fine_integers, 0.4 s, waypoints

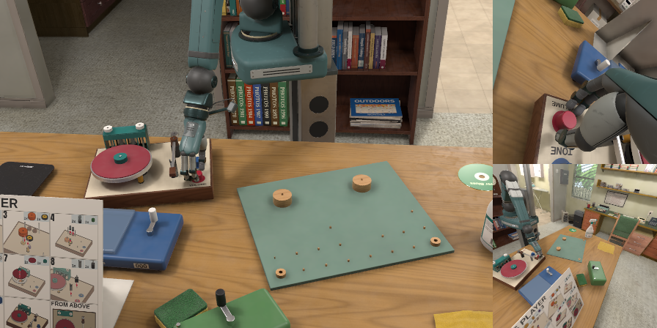R 288 473 69, -1 -2 -100, 46 89 -2, 34, tips 15 23 125, 24 71 125, 6 72 125. Base. Camera 214 1697 924, -4 -82 -57, -99 9 -6
28787,47276,6935,-7434,-30479,268,3355,1549,2277,12455,2391,7105,12508,630,7159,12550,0,0,0

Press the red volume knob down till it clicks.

28746,47278,6464,-7433,-30485,188,2312,1555,2684,12392,2372,6899,12509,632,6878,12478,-2,0,0
